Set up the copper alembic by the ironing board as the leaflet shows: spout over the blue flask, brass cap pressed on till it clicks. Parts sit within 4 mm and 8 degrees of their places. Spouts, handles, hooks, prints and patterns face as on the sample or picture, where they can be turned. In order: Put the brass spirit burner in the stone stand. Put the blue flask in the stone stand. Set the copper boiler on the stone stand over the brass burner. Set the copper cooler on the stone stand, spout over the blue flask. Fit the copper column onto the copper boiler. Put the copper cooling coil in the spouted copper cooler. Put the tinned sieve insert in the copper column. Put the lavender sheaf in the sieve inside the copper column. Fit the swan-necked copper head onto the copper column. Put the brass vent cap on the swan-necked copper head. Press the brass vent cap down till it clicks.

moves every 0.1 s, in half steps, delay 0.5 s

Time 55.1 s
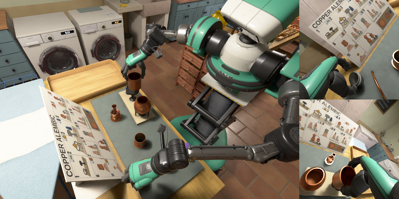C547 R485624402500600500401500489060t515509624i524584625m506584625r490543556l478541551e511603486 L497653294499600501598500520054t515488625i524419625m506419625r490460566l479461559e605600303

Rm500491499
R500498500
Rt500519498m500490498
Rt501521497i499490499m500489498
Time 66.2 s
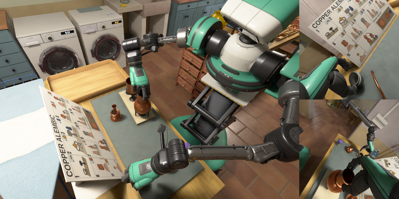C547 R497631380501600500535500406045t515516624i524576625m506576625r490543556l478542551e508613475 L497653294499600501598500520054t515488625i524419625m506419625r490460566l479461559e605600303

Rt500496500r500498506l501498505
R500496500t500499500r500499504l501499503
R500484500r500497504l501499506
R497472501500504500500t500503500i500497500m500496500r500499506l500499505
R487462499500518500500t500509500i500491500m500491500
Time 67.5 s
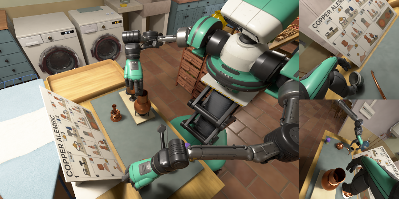C547 R490624379502600500505500400036t515520625i524571626m506572626r490540566l478539559e507611474 L497653294499600501598500520054t515488625i524419625m506419625r490460566l479461559e605600303

R468514494501568503500m500502501
R468516494502570501500
R468516494502570501500
R468520494501570503500
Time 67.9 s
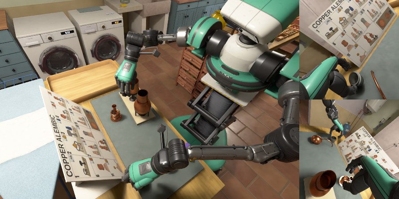C547 R481626377502600500454501411028t515525624i524568625m506568625r490540566l479539559e507609476 L497653294499600501598500520054t515488625i524419625m506419625r490460566l479461559e605601303

R469522495501568503500r500499500
R469526495502568501500
R470530493502568501500
R474536495502564501500e501512441
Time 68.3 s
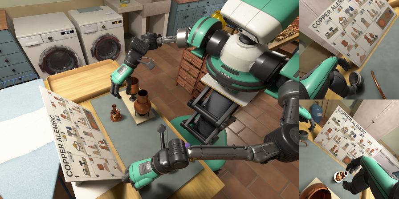C547 R473629376502600500416501446031t515524624i524570625m506570626r490541566l479539559e505611470 L497653294499600501598500520054t515488625i524419625m506419625r490460566l479461559e605601303

R478538496500556500500e503510451
R487530499500538500500
R496520498502520501500
R498510499502510501500
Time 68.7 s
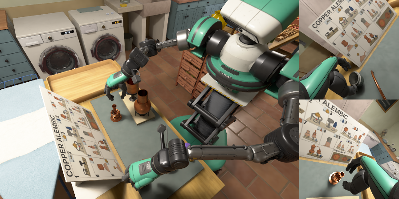C547 R466635375501600500400501494031t515524624i524570625m506570626r490540566l479539560e504615458 L497653294499600501598500520054t515488625i524419625m506419625r490460566l479461559e605601303

R500504500500504500500
R502502501500502500500
hold
hold
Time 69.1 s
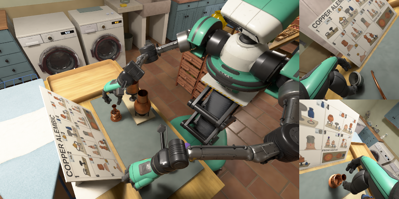C547 R462642374501600500404501529031t515524624i524570625m506570626r490540566l479539560e504618447 L497653294499600501598500520054t515488625i524419625m506419625r490460566l479461559e605600303

R500500500
R500508500
R502518501
R502526501
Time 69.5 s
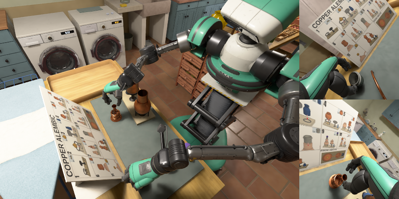C547 R462643374501600500406500533031t515524624i524570625m506570626r490540566l479539560e505619446 L497653294499600501598500520054t515488625i524419625m506419625r490460566l479461559e605600303

R502528501498500499500
R500526500
R499522502t500503500i500497500m500497500
R500516500t500505500i500495500m500495500
R500508500t500505500i500495500m500495500
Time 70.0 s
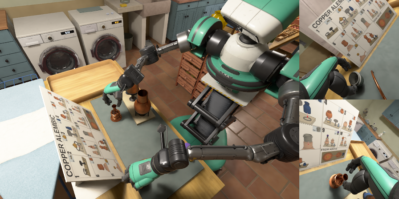C547 R462645374501600500406501533031t515524624i524570625m506570626r490540566l479539560e505620446 L497653294499600501598500520054t515488625i524419625m506419625r490460566l479461559e605600303

Rt500505500i500495500m500494500
R502500501t500504500i500495500m500494500
Rt500504500i500495500m500494500
Rt500504500i500495500m500494500
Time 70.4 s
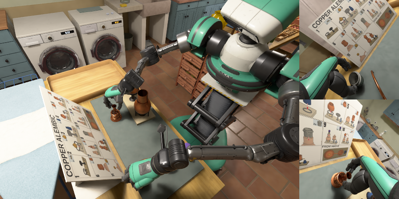C547 R462651374501600500406501533030t515524624i524569625m506569626r490540566l479539560e506622447 L497653294499600501598500520054t515488625i524419625m506419625r490460566l479461559e605600303

Rt500504500i500495500
Rt500505500
Rt500505498i499498499m500497498
Rt501515495i498494497m499492496r500500497l500500498
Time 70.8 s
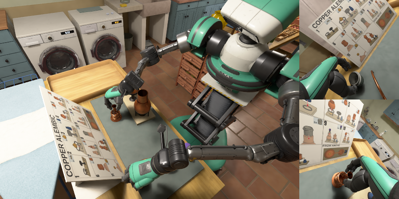C547 R462652374501600500406501533017t515530624i524562625m506562626r490540566l479539560e506622447 L497653294499600501598500520054t515488625i524419625m506419625r490460566l479461559e605600303

Rt501516494i498493497m499491496l500500497
R500496500t501514495r500500497
R500486500500496500500t501516494i499492497m500491496r500500497l501500497
R500470500500490500500r500500497
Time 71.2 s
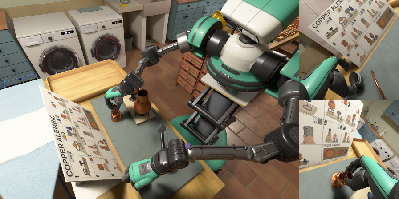C547 R463652374501600500406501533009t515533625i524557626m506558626r490540566l479539560e506622447 L497653294499600501598500520054t515488625i524419625m506419625r490460566l479461559e605600303

R499448502500474500500r500500497l501501498
R501428503500458500500t500515495r500500497l500500498
R505420504499444502500t500517494m499490495l500500498e486462544
R506420507500434500500t500519493i498491497m499489495r500501497l500500498
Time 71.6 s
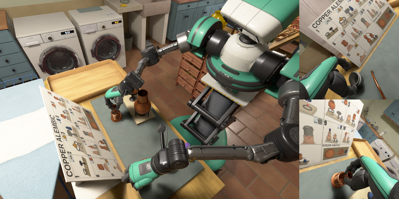C547 R462652374501600500406501533006t516536624i523556625m506557625r490540563l479539557e506622447 L497653294499600501598500520054t515488625i524419625m506419625r490460566l479461559e605600303

R506424511500430500500t500520492i498490496m500488494l500501498
R509428515498430499500t500519492
R511434518498430499500t500518493i498491497m500489494r499501499l500501499
R514438522500430500500t500517493i498493497l500501499
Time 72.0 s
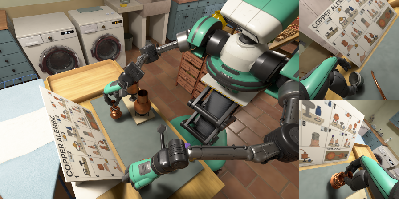C547 R462642374501600500401501514005t516536624i524556625m506557626r490540560l479540554e504619451 L497653294499600501598500520054t515488625i524419625m506419625r490460566l479461559e605600303

R518442528500432500500t500517494m499490495r500501499
R520446533498432499500t499515494r500502499l500501499
R524454540498430499500i498494498l500501500
R526460543500430500500
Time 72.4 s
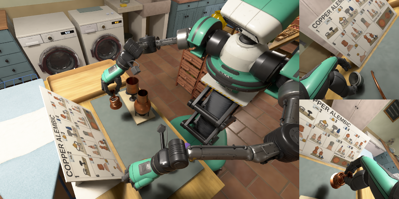C547 R463625376501600500407501464005t516536624i524555625m507557626r491540557l479540552e503611462 L497653294499600501598500520054t515488625i524419625m506419625r490460566l479461559e605601303

R532468550501430498500t500517494
R536476556501430498500t500518493i498492497m499489494
R539488564501430498500
R541500569501434498500e521480545
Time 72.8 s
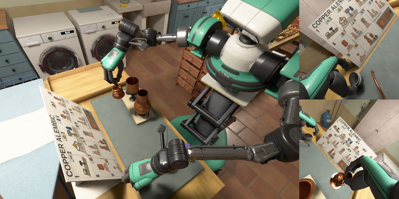C547 R467613382500600500437500422005t516536624i524555625m507557626r490542556l478541551e504606472 L497653294499600501598500520054t515488625i524419625m506419625r490460566l479461559e605601303

R536516561501446498500
R529526547502460496500
R517526525502476496500
R507518510501490498500
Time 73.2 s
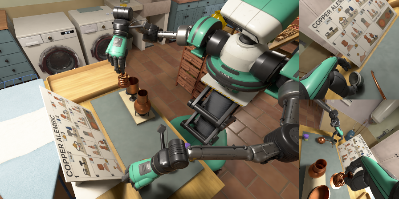C547 R474605393499600499485499401005t516536624i523556625m507557626r490543556l478542551e507603479 L497653294499600501598500520054t515488625i524419625m506419625r490460566l479461559e605601303

R503512503
R501506503
hold
hold
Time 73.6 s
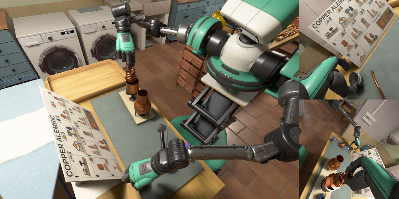C547 R481608405499600499526499403005t516536624i523556625m507557625r490543556l478542551e512599489 L497653294499600501598500520054t515488625i524419625m506419625r490460566l479461559e605600303

hold
hold
hold
R502500501497496501500
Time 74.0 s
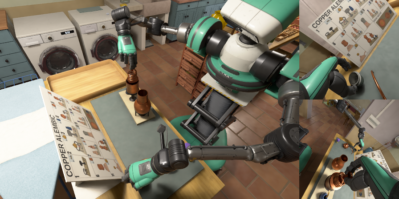C547 R482611406500600499530499405005t515536624i523556625m507557625r490543556l478542551e513598491 L497653294499600501598500520054t515488625i524419625m506419625r490460566l479461559e605601303

R502502501495494502500
R502504501495494502500
R502502501495494502500
R502502501495496502500i499493498m498488494
R502502501495496502500
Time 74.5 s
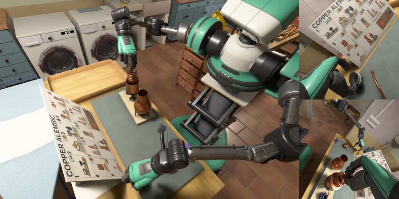C547 R482611406500600499530499405005t515536624i523556625m507557625r490543556l478542551e513598491 L497653294499600501598500520054t515488625i524419625m506419625r490460566l479461559e605600303

R502502501
R501504503
R502504501
R500506500498500499500t500516494i498494497m500489494
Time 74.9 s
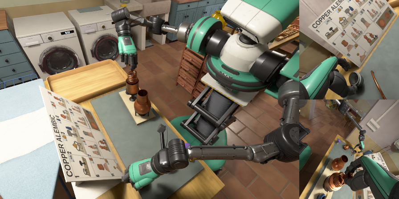C547 R482612406498600495535495406005t515536624i523556625m507557625r490543556l478542551e515597493 L497653294499600501598500520054t515488625i524419625m506419625r490460566l479461559e605600303

R500512500e502508501
R500520500e501518498
R498536499t500518493i499492497e503528499
R500542500t500520492i498491497m500488494e504530500
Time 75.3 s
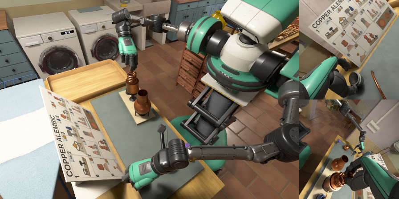C547 R482613406498600493536494407004t516536623i524555625m505556625r490543556l478542551e516595495 L497653294499600501598500520054t515488625i524419625m506419625r490460566l479461559e605600303

R502546501t500521492
R503542499
R503534499t500520493
R500524500t500515495i499494498m500491496
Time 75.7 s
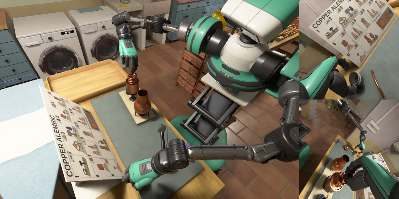C547 R482616406498600492536493407005t516536623i523556625m505556625r490543556l478542551e517596495 L497653294499600501598500520054t515488625i524419625m506419625r490460566l479461559e605600303

R500514500t500505498i500498499m500497498
Rt500499500i500501500m500501500
Rt500499500
Rt500499500i500502500m500502500
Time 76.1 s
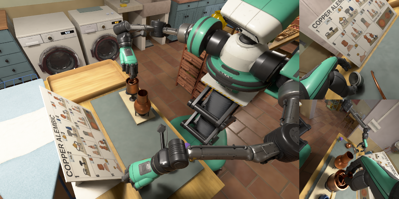C547 R482626406498600492536493407004t516536624i523556625m505556625r490543556l478542551e518603496 L497653294499600501598500520054t515488625i524419625m506419625r490460566l479461559e605600303

Rt500498500i500502500m500502500
Rt500495500i500507500m500507500r500499501l500499501
Rt500488500i500511500m500511500r500498504l500500503
Rt500491500i500510500r500499504l500499504
Rt500495500m501505500r500499507l501498506
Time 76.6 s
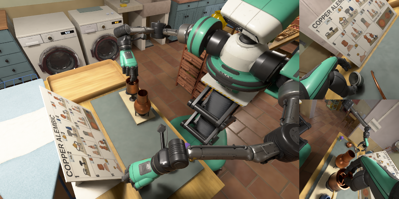C547 R482629406498600492536493407008t516534624i524557625m505558626r490543556l478542551e519605496 L497653294499600501598500520054t515488625i524419625m506419625r490460566l479461559e605600303

hold
R500496500r500499505l500499502 L500500500
R500486500r500500502l500500502 L500506500
R500472500500498500500t500497500i500503500m500503500 L500512500
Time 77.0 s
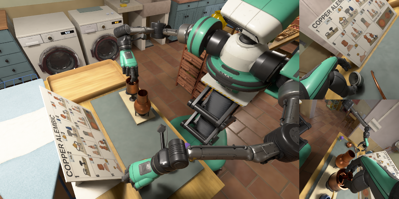C547 R482629406498600492536493407025t516526624i524566625m505567626r490541559l478542553e519605496 L497653294499600501598500520054t515488625i524419625m506419625r490460566l479461559e605600303

R496456500502496501500t500495500i500505500m500505500r500500501 L501516498498500499500
R487446500503496499500 L501518498
R470454499503494499500 L500514500
R457472493504488500500 L500510500
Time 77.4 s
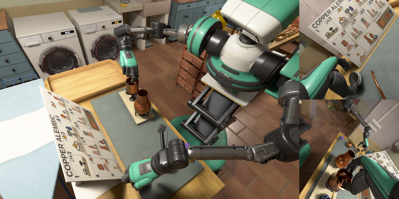C547 R482628406498600492536493407031t516524624i524570625m506569626r490540565l478539558e518605496 L497653294499600501598500520054t515488625i524419625m506419625r490460566l479461559e605600303

R452480489507486499500 L500508500
R451484491507486499500 L500508500t500495500i500505500m500504500
R451490491506488501500 L500506500i500510500m500510500
R459498492506490501500 Lt500495500i500505500m500504501
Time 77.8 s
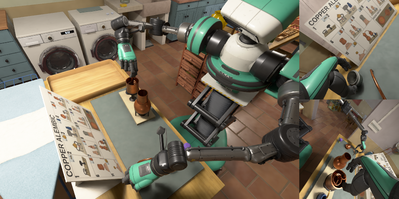C547 R480619406499600493539494408039t515520624i524574625m506574626r490540566l478540559e516599494 L497657293500600501598500520054t515488625i524419625m506419625r490460566l479461559e605602303

R474504495504494502500 Lt500496500i500505500m500504500
R487508499 Lt500496500i500503500m500503500
R496506500 Lt499500500
R497502501500500500500 Lt500490498i499505499m500505499l500499499
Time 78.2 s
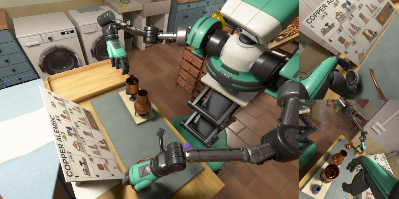C547 R470615405501600498548497412040t515519624i524574625m506574626r490540566l478540559e507606479 L497659293500600501598500520049t515486625i524421625m506421625r490460566l479461559e605603303

Lt502476495i499510498m500510497r500500497l500500498
L500494500t503467490i498514496m499514495l500500497
L500482500t503470492i498513497r500500497l501500497
L502464501t503473493i498514497m499517495r500500497
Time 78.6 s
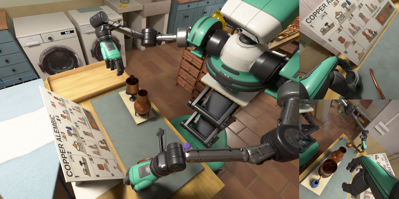C547 R465616404500600500551500414040t515519624i524574625m506574626r490540566l478540559e504606471 L497659293500600501598500520041t515483625i524427626m506426625r490460566l479461559e605603304

L502444505t502482496i499509498m500513496r500500497l501499498
L500426513t502484497m501511497r500500497l500500498e501462494
L499412530t502484497i499508499r500500497l500500498e501456494
L500408548t501485497i499507499m500510497l500500498e500458496
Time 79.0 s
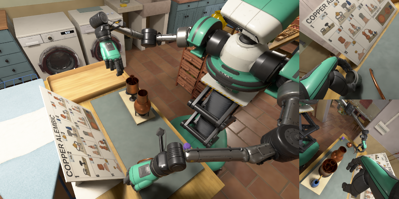C547 R465617404501600500551500414040t515519624i524574625m506574626r490540566l478540559e504606470 L497659293500600501598500520037t515480624i524429625m506426626r490460563l479461557e605603304

L501418564t501486497m500509497r500499497l500499498e496462498
L501424575t501488498i499506499m500508497
L503434585t501489498i499505499l500499499
L502442591t501488498i499506499r499499499l500499499
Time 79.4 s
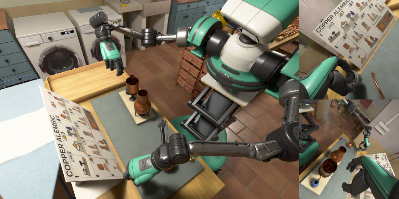C547 R465616404501600500551500414040t515519624i524574625m506574626r490540566l478540559e504606470 L497645296500600501598500520038t515481624i524429625m506426626r491460560l479461554e605598302

L502450596t501487498m500509497
L501458598t502485497i499507498r499498499l500499499
L500464599e474474523
L501468602e470470528
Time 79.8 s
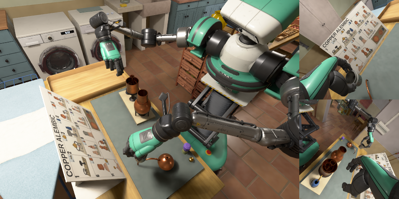C547 R465617404501600500551500414040t515519624i524574625m506574626r490540566l478540559e504606470 L497628310499600500598500520038t515481624i524429626m506426626r491459557l479460552e605589302

L502472605t502482496i499508498m500511496e468476531
L502476605503502499500t502480496i499509498m500512496e464480536
L501480604t502479496e465482539
L501486604e462482544
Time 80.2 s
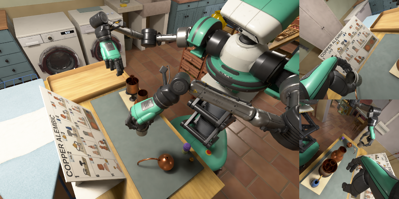C547 R465617404501600500551500414040t515519624i524574625m506574626r490540566l478540559e504606470 L497618331500600500598500520038t515481624i524429625m506427626r490458556l478458551e601584305

L501492602500500500500
L503498589t502481496
L501506569t501482496i499508498e477490536
L501510545t501483496m500511496e486486525
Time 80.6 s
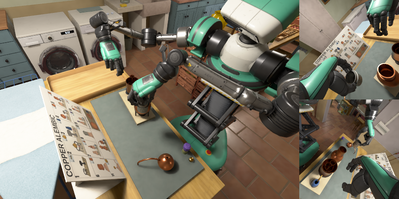C547 R465617404501600500551500414040t515519624i524574625m506574626r490540566l478540559e504606470 L497612354500600501598500519038t515481624i524429625m506426626r490457556l478458551e594579312

L501512522t501483497i499507499e497484512
L501510507e501490503
L500506500t502481496i499508499
hold
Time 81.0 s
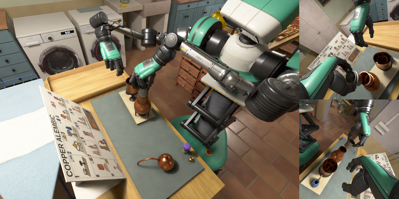C547 R465617404501600500551500414040t515519624i524574625m506574626r490540566l478540559e504606470 L498611373500600501598500519038t515481624i524429625m506426626r490457556l478458551e586576321

Lt502483496i499507498
Lt502484497
Lt502485497m499510496
Lt502483497m499511496
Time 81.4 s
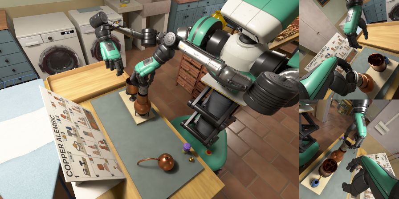C547 R465617404501600500551500414040t515519624i524574625m506574626r490540566l478540559e504606470 L498614379500600501598500519038t515481624i524429625m507426626r490457556l478458551e584573325

Lt502480496i499508499m499512496
Lt502478495i499509498
Lm500513495
Lt502479495
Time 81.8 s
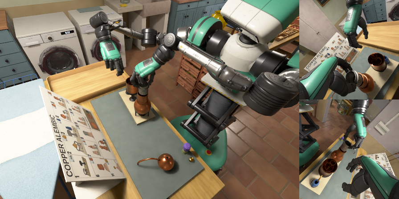C547 R465617404501600500551500414040t515519624i524574625m506574626r490540566l478540559e504606470 L498614379500600501598500519038t515481624i524429625m507427626r490457556l478458551e584573325

L499500502t502480496i498508499m500512496
L498502504497500501500
L498504504497500503500
L497504501497500503500t501482496i499508498
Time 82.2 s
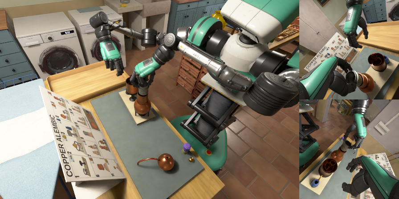C547 R465617404501600500551500414040t515519624i524574625m506574626r490540566l478540559e504606470 L497614379500600501598500519038t516481624i524429625m506427626r490457556l478458551e584573325

L497504501t501483497m501511496
L500504500t501484497i499507498
L502506501
L502506501
